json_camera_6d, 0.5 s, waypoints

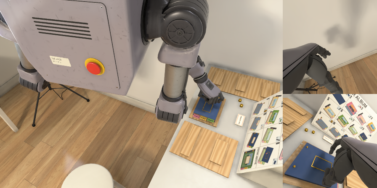R 338 35 1058, 5 69 73, 80 41 -44, 27, tips 15 17 108, 24 76 110, 5 43 74, -11 40 66, -27 38 59. L -336 -247 1257, 5 68 73, -28 71 -65, 96, tips 15 12 123, 26 -105 124, 5 -106 125, -16 -106 122, -40 -102 103. Base. Camera 1619, -5 -69 -73
{"right": {"position": [0.338, 0.035, 1.058], "rotation": [0.599, -0.604, 0.526, 0.799, 0.407, -0.443], "gripper": 0.027, "thumb": [0.015, 0.017, 0.108], "index": [0.024, 0.076, 0.110], "middle": [0.005, 0.043, 0.074], "ring": [-0.011, 0.040, 0.066], "little": [-0.027, 0.038, 0.059]}, "left": {"position": [-0.336, -0.247, 1.257], "rotation": [0.957, 0.172, -0.233, -0.285, 0.709, -0.645], "gripper": 0.096, "thumb": [0.015, 0.012, 0.123], "index": [0.026, -0.105, 0.124], "middle": [0.005, -0.106, 0.125], "ring": [-0.016, -0.106, 0.122], "little": [-0.040, -0.102, 0.103]}, "base": [0.000, 0.000, 0.000]}

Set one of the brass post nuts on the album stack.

{"right": {"position": [0.338, 0.036, 1.058], "rotation": [0.594, -0.606, 0.530, 0.803, 0.401, -0.442], "gripper": 0.096, "thumb": [0.015, -0.011, 0.124], "index": [0.026, 0.105, 0.125], "middle": [0.005, 0.097, 0.127], "ring": [-0.012, 0.040, 0.066], "little": [-0.027, 0.038, 0.059]}, "left": {"position": [-0.336, -0.247, 1.257], "rotation": [0.957, 0.172, -0.233, -0.285, 0.709, -0.646], "gripper": 0.096, "thumb": [0.015, 0.012, 0.123], "index": [0.026, -0.105, 0.124], "middle": [0.005, -0.106, 0.125], "ring": [-0.016, -0.106, 0.122], "little": [-0.040, -0.102, 0.103]}, "base": [0.000, 0.000, 0.000]}
